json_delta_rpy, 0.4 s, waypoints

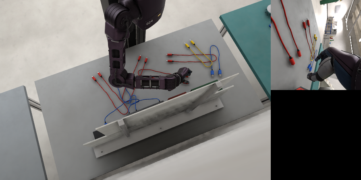R 404 31 949, 54 46 -71, -64 77 0, 27, tips 13 12 105, 13 67 105, 5 36 62, -9 34 55, -18 33 50. Base. Camera 536 -464 2058, -24 19 -95, 66 75 -2

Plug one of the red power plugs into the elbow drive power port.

{"arm": {"position": {"x": -1.8, "y": 0.5, "z": -58.1}, "rotation": {"roll": 0.1, "pitch": 0.1, "yaw": 0.0}, "thumb": {"thumb_x": 0.1, "thumb_y": 0.0, "thumb_z": 0.0}, "index": {"index_x": 0.0, "index_y": -0.2, "index_z": 0.0}, "middle": {"middle_x": 0.6, "middle_y": 0.2, "middle_z": -0.2}, "ring": {"ring_x": 0.0, "ring_y": 0.1, "ring_z": -0.3}, "little": {"little_x": 0.2, "little_y": 0.0, "little_z": 0.0}}, "base": {"forward": -0.2, "left": 0.1, "turn_left": 0.0}}
